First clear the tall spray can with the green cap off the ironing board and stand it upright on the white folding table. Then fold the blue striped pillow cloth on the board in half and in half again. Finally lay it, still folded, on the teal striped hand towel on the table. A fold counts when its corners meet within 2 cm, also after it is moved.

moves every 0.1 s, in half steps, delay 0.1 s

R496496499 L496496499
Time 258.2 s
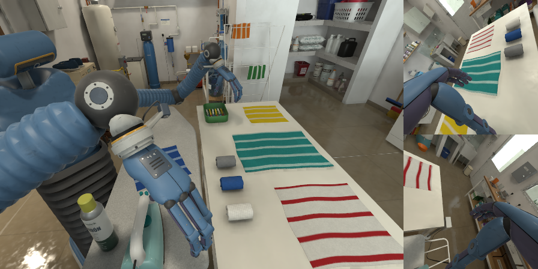C534 R480584301500600500576500435116t515473639i523611642m506611642r489611637e356580272 L522606491500600500424500565116t515527639i523389642m506389642r489388637e443636570

R496492501e507488506 L496492501
R496480501e497466503 L496480501e504498491
R496464501e493444504 L496466501e510492484
R494454500e492434506 L496456499e510482484
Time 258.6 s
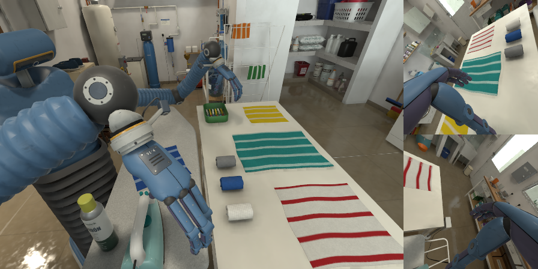C534 R480580301500600500576500436116t515473639i523611642m506611642r489611637e354574272 L521602491500600500424500565116t515527639i523389642m506389642r489389637e444635569

R496446501500500498500e494426509 L496446499e507468487
R496440499e494424509 L498440500e507460489
R496446499e498432510 L498446501e504460491
R496450499e500440510 L498448500e502462492
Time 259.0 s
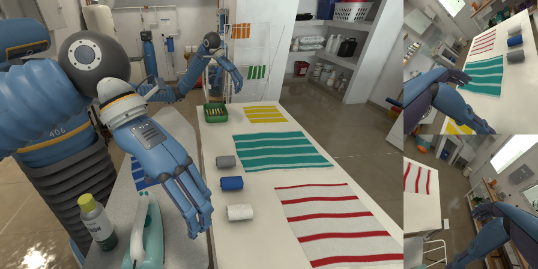C534 R480570301500600500576500435116t515473639i523611642m506611642r489611637e352561273 L521592491500600500424500565116t515527639i523389642m506389642r489388637e446629567

R498456500e502444509 L496452499e501464494
R498456500e502446509 L496454499e501464494
R496458499e502448509 L496456499e500466494
R496454499e502446509 L496452499e501462494
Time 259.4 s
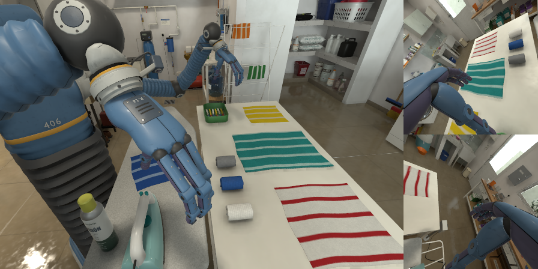C534 R480560301500600500576500435116t515473639i523611642m506611642r489611637e350546274 L521582491500600500424500565116t515527639i523389642m506389642r489388637e447618565

R496456499500500500500e504450507 L496456499e500466494
R496456499e504450507 L496456499e500466494
R498456500e504446507 L498452500e502464492
R496454499e504446507 L498452500e502464492
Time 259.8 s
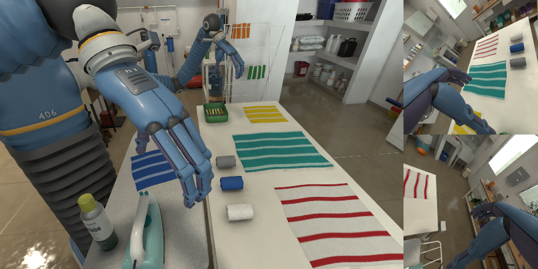C534 R480551301500600500576500436116t515473639i523611642m506611642r489611637e349534274 L521572491500600500424500565116t515527639i523389642m506389642r489388637e447610564

R496458499e504450507 L496456499e502468492
R496464499e505454505 L496464499e500474492
R496478499e505464505 L496476499e499486489
Re505480503 Le498498491
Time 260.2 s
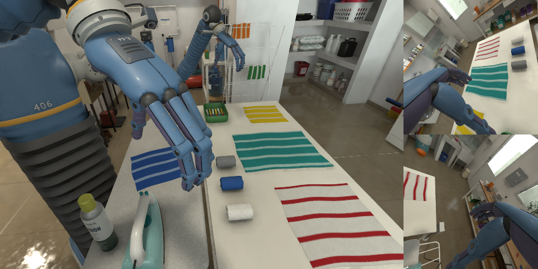C534 R480544301500600500576500435116t515473639i523611642m506611642r489611637e348526275 L521566491500600500424500565116t515527639i523389642m506389642r489388637e447605562

hold
hold
hold
hold
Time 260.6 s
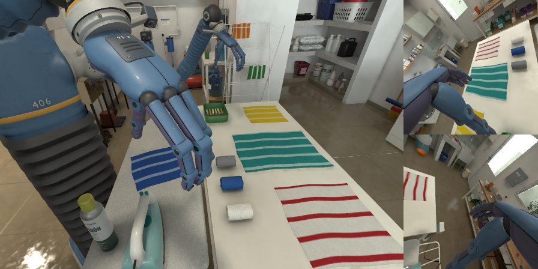C534 R480545301500600500576500435116t515473639i523611642m506611642r489611637e348523274 L522566491500600500424500565116t515527639i523389642m506389642r489388637e447605561

R496492501
hold
R496496501502500499500
R497500503505502497500
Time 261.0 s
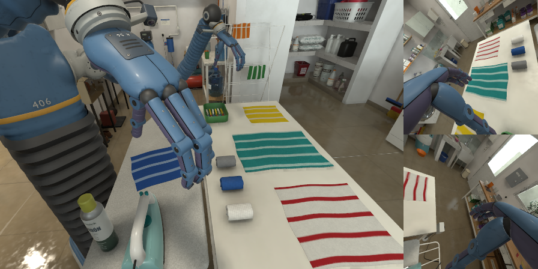C534 R480544301500600500576500435116t515473639i523611642m506611642r489611637e348523274 L521566491500600500424500565116t515527639i523389642m506389642r489389637e447604561

R497506505509504496500e504506501
R496508509514506495500
R493510511518508494500e500508498
R492514515520508493500e495508495
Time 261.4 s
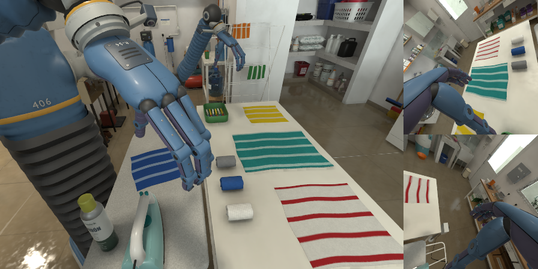C534 R480546303503600508574503433116t515473639i523611642m506611642r489611637e347524274 L522566491500600500424500565116t515527639i523389642m506389642r489389637e447605561

R492516516525510492500e492514492
R491518520529512491500e492520490
R492522525533516492500e490522489
R489522526537518493500e488520489
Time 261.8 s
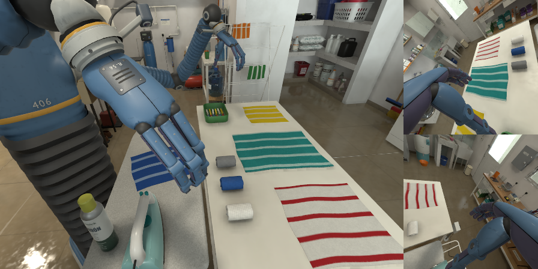C534 R479551309511595529568514428116t515473639i523611642m506611642r489612637e342528270 L521566491500600500424500565116t515527639i523389642m506389642r489388637e447604561

R487520528541520492500e481526485
R487518528545522493500e479528484
R484518529549524494500e477528484
R482516531552528497500e475528484
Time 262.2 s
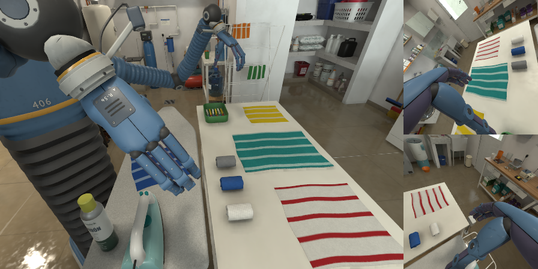C534 R478555317522581555557535426116t515473639i523611642m506611642r489612637e337533266 L522566491500600500424500565116t515527639i523389642m506389642r489389637e447605561

R480512530556530498500e473530483
R478510532560532500500e469534482
R475510527563534503500e466536481
R473506524566536508500e465532483
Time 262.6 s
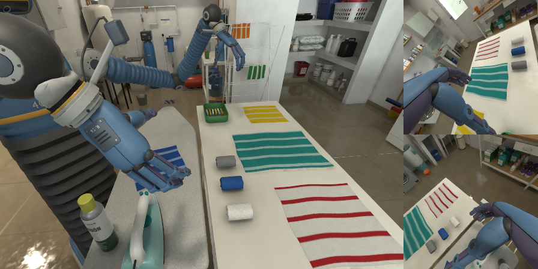C534 R475557324535556575542562434116t515473639i523611642m506611642r489612637e331537263 L521566491500600500424500565116t515527639i523389642m506389642r489388637e447605561

R470504519569538511500e463530485
R469504517572540516500e463536485
R468502513574540518500e457542483
R468496506577540521500e458534485
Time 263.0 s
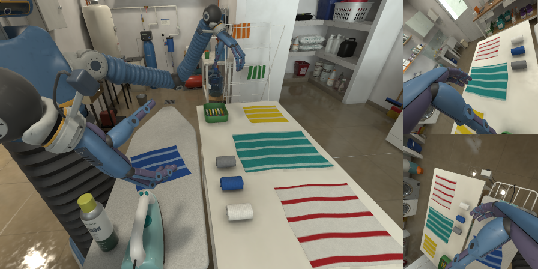C534 R470556328557516580516594470116t515473639i523611642m506611642r489612637e319546258 L522565491500600500424500565116t515527639i523389642m506389642r489388637e447604561

R463504501580542528500e456534487
R462508497581542532500e454538486
R461508492582540535500e451536490 Le500500502
R460512488583540537500e449536489
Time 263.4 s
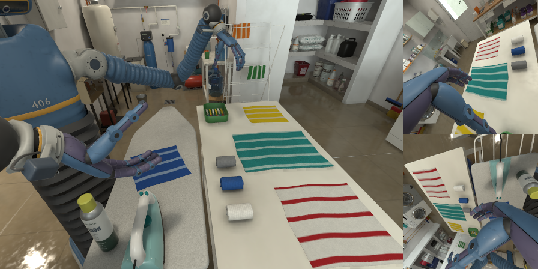C534 R464557327580490560492596527116t515473639i523611642m506611642r489612637e307552254 L521566491500600500424500565116t515527639i523389642m506389642r489388637e447605561

R458514487584538542500e448534493
R456522485585536546500
R455512483587536547500
R451532484589534549500
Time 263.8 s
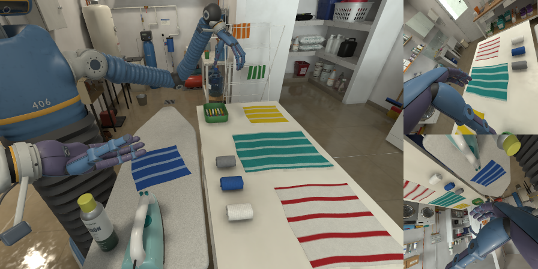C534 R457561322596493527481555581116t515473639i523611642m506611642r489612637e294558253 L522565491500600500424500565116t515527639i523389642m506389642r489388637e447604561

R448534485589532549500
R448532487588530551500
R447534489588528551500e446528501
R447534491587526548500e446532503
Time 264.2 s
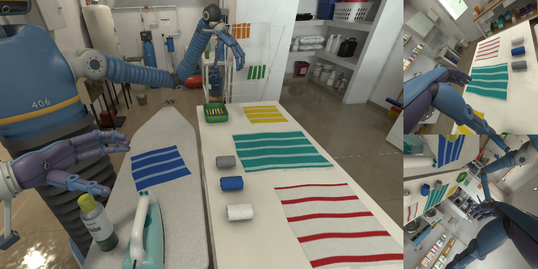C534 R447570318598520508495489599116t515473639i523611642m506611642r489612637e281563252 L521566491500600500424500565116t515527639i523389642m506389642r489388637e447604561

R446534493587526548500e445532505
R446530495585524548500
R445534497585524546500
R445532499583524546500
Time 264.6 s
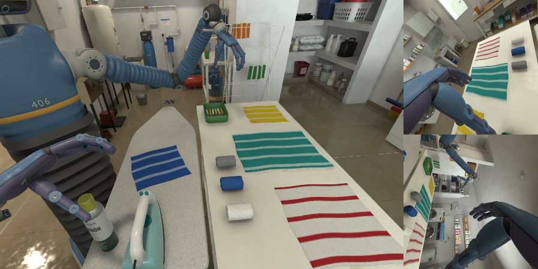C534 R435579316586549512526436572116t515473639i523611642m506611642r489612637e269567253 L521566491500600500424500565116t515527639i523389642m506389642r489388637e447604561

R447530499582522543500
R451526500579522540500
R452526501575522539500
R452524501573522537500
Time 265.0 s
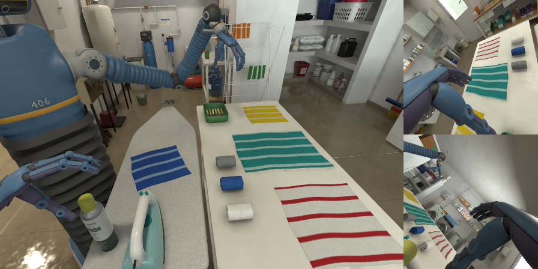C534 R424586317572562532558421522116t515473639i523611642m506611642r489612637e258569255 L521566491500600500424500565116t515527639i523389642m506389642r489388637e447604561

R454522501570522534500e456508510
R457522500566522533500e461498509
R459520500563520530500
R461520501559520529500
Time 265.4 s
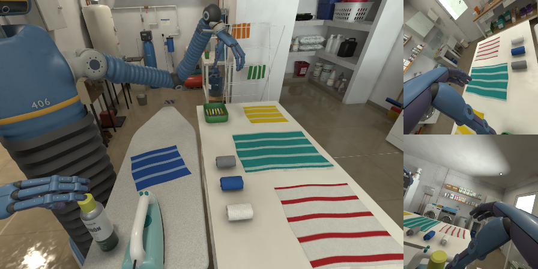C534 R415591318563558551575439475116t515473639i523611642m506611642r489612637e249570257 L521566491500600500424500565116t515527639i523389642m506389642r489388637e447604561

R463520499553520526500
R467518500548518524500e475496508
R469516501544516521500e476492506
R473512500541516518500
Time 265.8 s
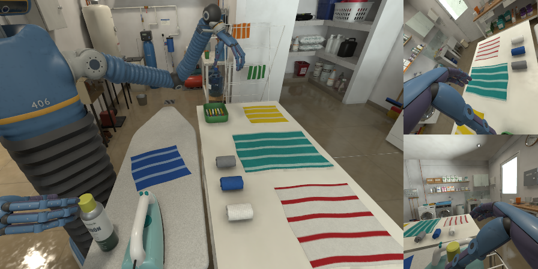C534 R408595319561548563579468448116t515473639i523611642m506611642r489612637e242570259 L521566491500600500424500565116t515527639i523389642m506389642r489388637e447604561

R475514500535516517500
R478510499529514516500
R480510499526510513500
R482508500520508509500
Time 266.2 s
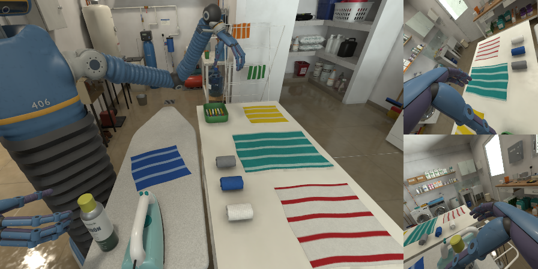C534 R404598319563540567575491435116t515473639i523611642m506611642r489612637e237570261 L521566491500600500424500565116t515527639i523389642m506389642r489388637e447604561

R485504500515506508500e493494502
R490502500511506507500e498490500
hold
R496500499
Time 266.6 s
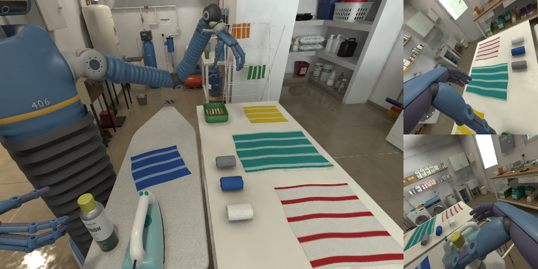C534 R403599319564538567573500431116t515473639i523611642m506611642r489612637e236569261 L521566491500600500424500565116t515527639i523389642m506389642r489388637e447604561

hold
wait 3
R494496500
R494494500
hold
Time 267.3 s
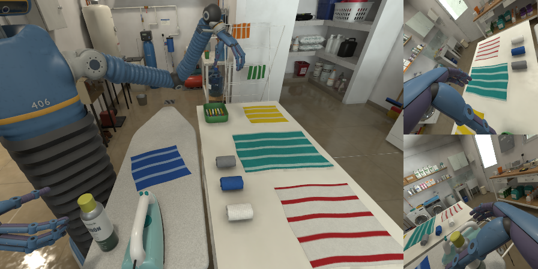C534 R402599319563538567573500431116t515473639i523611642m506611642r489612637e235569261 L522566491500600500424500565116t515527639i523389642m506389642r489388637e447604561

hold
hold
R505524505t500503501i500497500m500497500r500497500
R516552512t500504502i500495500m500495500r500495500
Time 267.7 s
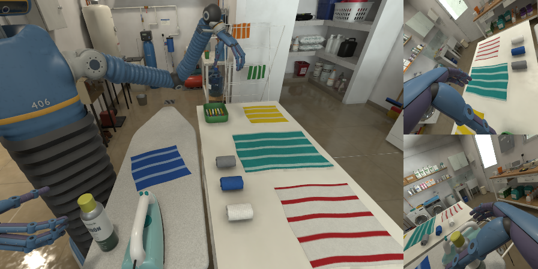C534 R402599319563538567573500431116t515473639i523611642m506611642r489612637e235569261 L521566491500600500424500565116t515527639i523389642m506389642r489388637e447604561

R523570516i500495500m500495500r500495500
R524574518t500505502i500495500m500495500r500495500
R527572525t500505501i500495500m500495500r500495500
R530564530t500506501i500495500m500495500r500495500
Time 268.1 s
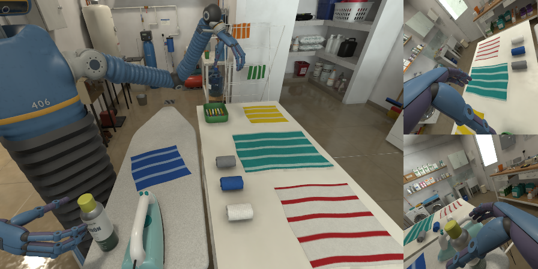C534 R408616323563538567573500432108t515480641i523603642m506603642r490604637e244584261 L522566491500600500424500565116t515527639i523389642m506389642r489388637e447604561

R529550532i500495500m500495500r500495500e545556501
R526534527t500504500i500495500m500495500r500495500
R521520524t500504500i500495500m500495500r500495500
R512514517i500495500m500495500r500495500
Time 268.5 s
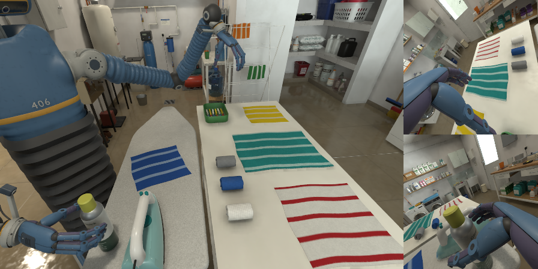C534 R414624329563538567573500432097t515485642i523597642m506598642r490598637e250592261 L522566491500600500424500565116t515527639i523389642m506389642r489388637e447604561

R506506510t499502502i500495500m500495500r500495500
R500500502t500503500i500495500m500495500r500495500 L496494499
Rt500502501i500495500m500495500r500495500
Ri500495500m500495500r500495500
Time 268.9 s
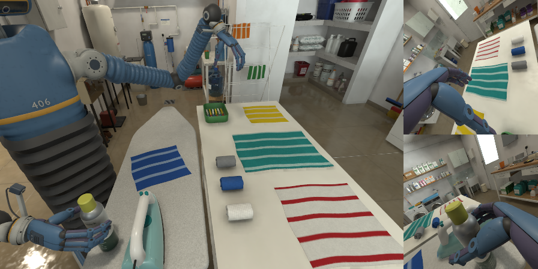C534 R416626331563538567573500431086t515489643i523590642m506590642r490591637e253595262 L522565491500600500424500565116t515527639i523389642m506389642r489388637e447604561

Rt500504499i500495500m500495500r500495500
Ri500495500m500495500r500495500
Rt500506498i500495500m500495500r500495500
Rt500499499i500495500m500495500r500495500
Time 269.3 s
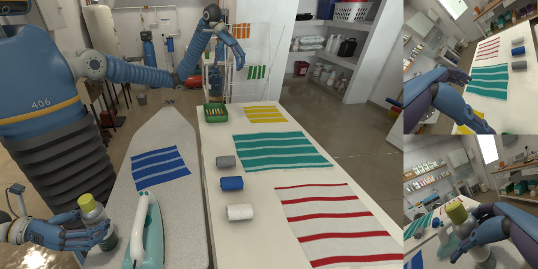C534 R416626331563538567573500431076t515492641i523583642m506584642r490584637e253595262 L522566491500600500424500565116t515527639i523389642m506389642r489388637e447604561

Ri500495500m500495500r500495500
Ri500495500m500495500r500495500
Ri500495500m500495500r500495500
Ri500495500m500495500r500495500
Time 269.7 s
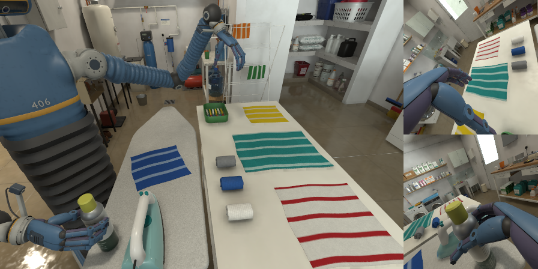C534 R416626331563538567573500431073t515490641i523578642m506578642r490579637e253595262 L522566491500600500424500565116t515527639i523389642m506389642r489388637e447604561

Ri500495500m500495500r500499500
Ri500495500m501500500r500501500
Ri500495500m500501500
Rt500503501i501500500m500499500
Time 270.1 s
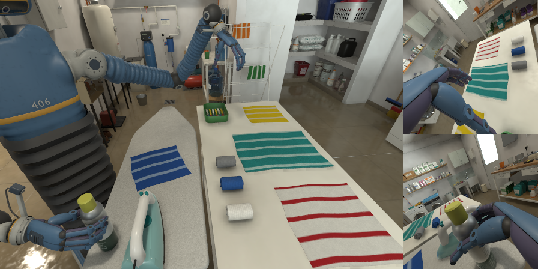C534 R416626331563538567573500431070t515489640i523572642m506576642r490578637e253595262 L522566491500600500424500565116t515527639i523389642m506389642r489388637e447604561

Rt500513504i500495499m500495499r500499500
Rt500523506i499489497m500492498r500497499
Rt501529505i498484495m500490497r500496499
Ri498483495m500489497r500495499
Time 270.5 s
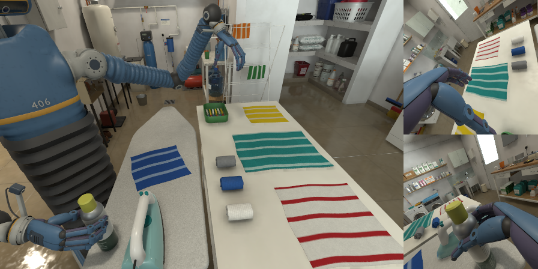C534 R416626331563538567573500431061t515497644i523572642m506575642r490577637e253595262 L522566491500600500424500565116t515527639i523389642m506389642r489388637e447604561

Rt500522503
hold
Ri498482495
hold
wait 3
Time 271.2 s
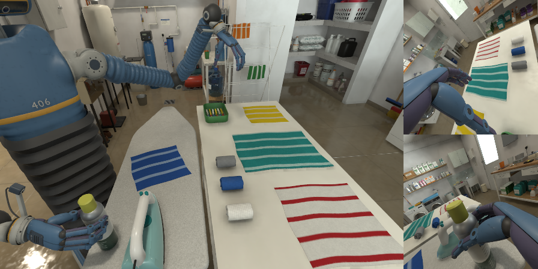C534 R416626331563538567573500431060t515498644i523571642m506575643r490577637e253595262 L522566491500600500424500565116t515527639i523389642m506389642r489388637e447604561

R498484500
R498466500t499520503
R498442500
R496428501e506454485
R496422501e506452485
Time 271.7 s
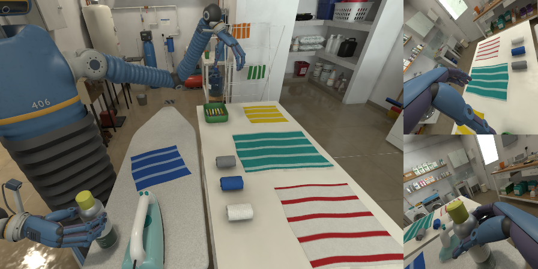C534 R416618331563538567573500431060t513498644i523571642m506575643r489577637e254589260 L522566491500600500424500565116t515527639i523389642m506389642r489388637e447604561

R496428499t502519502i498483495e505456487 L496496501
R496454499e506474493
Re505490497
hold
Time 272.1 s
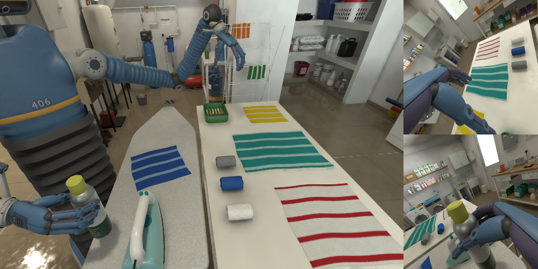C534 R416607331563538567573500431061t514497644i523571643m506575643r490577637e254583258 L522566491500600500424500565116t515527639i523389642m506389642r489388637e447604561

hold
Rt502519503
R496476501
R496444501
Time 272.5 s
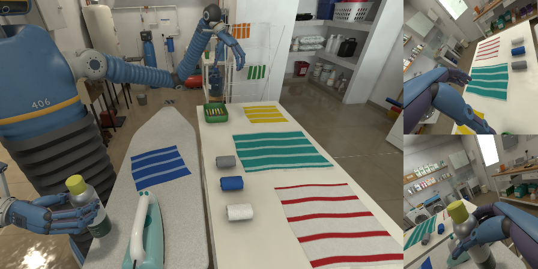C534 R416607331563538567573500431061t514497644i523571643m506575643r490577637e254583258 L522566491500600500424500565116t515527639i523389642m506389642r489388637e447604561

R498414500
R502396499e514436485
R517396496e532438485
R543406492e554450482
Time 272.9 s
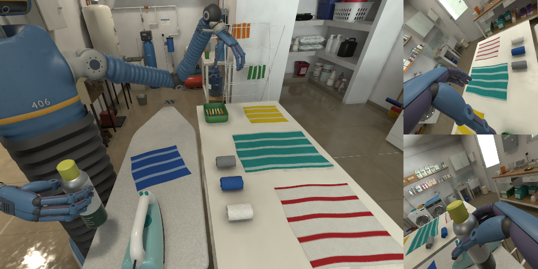C534 R417589331564538567573500431061t515497644i523571643m506575643r490577637e257572255 L522566491500600500424500565116t515527639i523389642m506389642r489388637e447604561

R571430489e581470483
R592460488500502500500e598490485
R602482486500504500500e609506492
R605492485500504498500e606508496 L496494501
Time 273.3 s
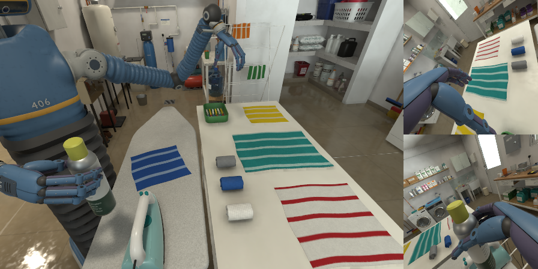C534 R433578329564538567572500431061t515497644i523571643m506575643r490577637e276568253 L522566491500600500424500565116t515527639i523389642m506389642r489388637e447604561

R605498485e607512502
R603498484500504500500t501518502i499484495m499490497r500496500e606510506 L494496500
R603496484e603506509
R603502484499504498500e600506513
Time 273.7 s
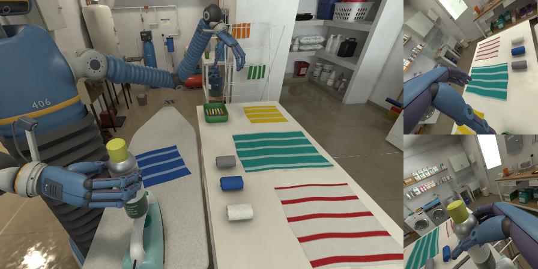C534 R453578326565538566571501430062t515496643i523571642m506575643r489576637e292569253 L522566491500600500424500565116t515527639i523389642m506389642r489388637e447604561

R605506485499504498500e599508516
R605508485e598508520
R603514484500504500500e595508524
R600520486e592510527
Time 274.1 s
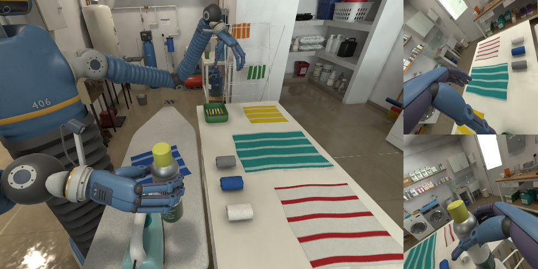C534 R479580323566538565570500429063t515495642i523571643m505575643r489576638e317569258 L522566491500600500424500565116t515527639i523389642m506389642r489388637e447604561

R600522486500504500500t500518503m501491497e593512531
R601522484e594512536
R601522484500504500500e595510540
R601522484e594506544
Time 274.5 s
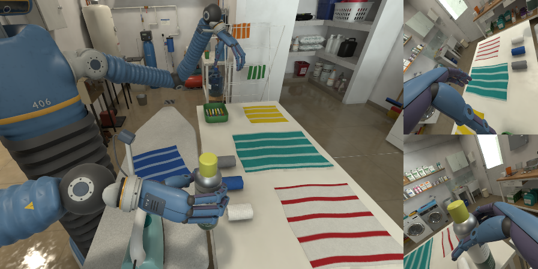C534 R499585321567538564569501428063t514495642i523571643m506575643r489577638e331570263 L522566491500600500424500565116t515527639i523389642m506389642r489388637e447604561

R598526485499506498500e593506548
R597532485499506498500
R586548486
R569570488
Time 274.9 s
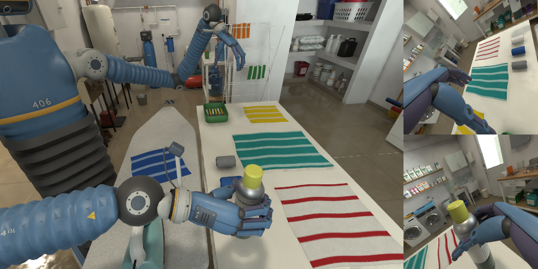C534 R521591318568537563568500426063t514495642i523571643m506575643r489577638e349570272 L522566491500600500424500565116t515527639i523389642m506389642r489388637e447604561

R542584490
R516586494e525564533
R499576496e513558524
R494556499500502500500t502518504m500491498e510546519
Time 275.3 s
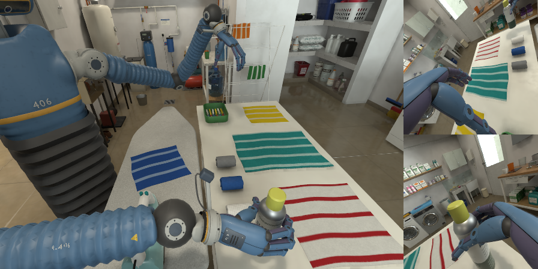C534 R532610316569538562567500426063t514495642i523571643m506575643r489577638e358582281 L522566491500600500424500565116t515527639i523389642m506389642r489388637e447604561

R496534501e510532517
Re514510512
R496498501
R496494501
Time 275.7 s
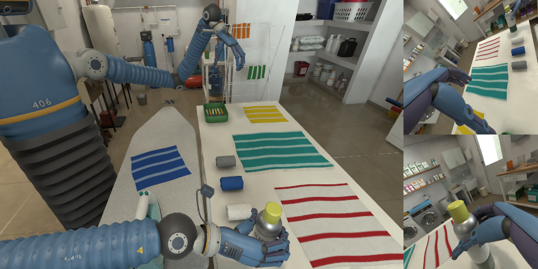C534 R532617316569537562567500426062t515496643i523571642m506575643r489576638e358586282 L522565491500600500424500565116t515527639i523389642m506389642r489388637e447604561

hold
R496496499
R496508499498500500500
R496520501499500498500
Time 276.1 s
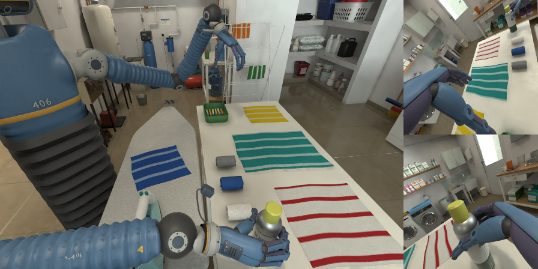C534 R532617317569538562567500426061t515496643i523571642m506575643r489576638e358586282 L522566491500600500424500565116t515527639i523389642m506389642r489388637e447604561

R496524501499500498500 L496496501
R496522501497500497500
R496516501
R496510501
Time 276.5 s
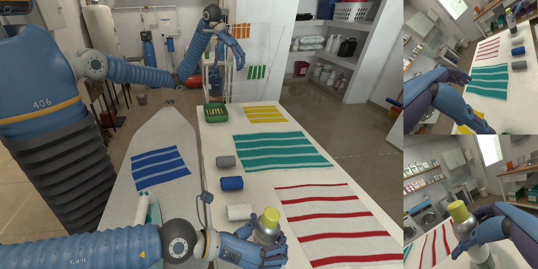C534 R532624317569538561567497426061t515496643i523571642m506575643r489576638e358593284 L522566491500600500424500565116t515527639i523389642m506389642r489388637e447604561

R496506499
R496504499
Rt500518503i498484496r501496500
hold
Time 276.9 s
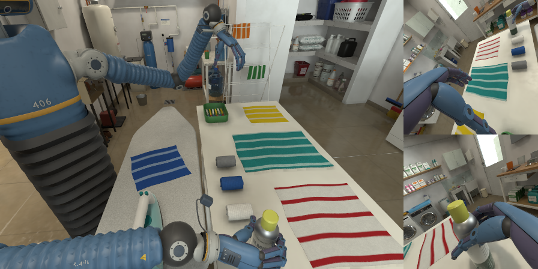C534 R532625317570538561567497426061t515496643i523571642m506575643r489576638e358595285 L522566491500600500424500565116t515527639i523389642m506389642r489388637e447604561

hold
R496500499t500509502i499492498m500496499r500498499
Rt500499500i500500499m500499500r499500500
Rt500499502m500501500r500501500
Rt500503502i500501500r500501500
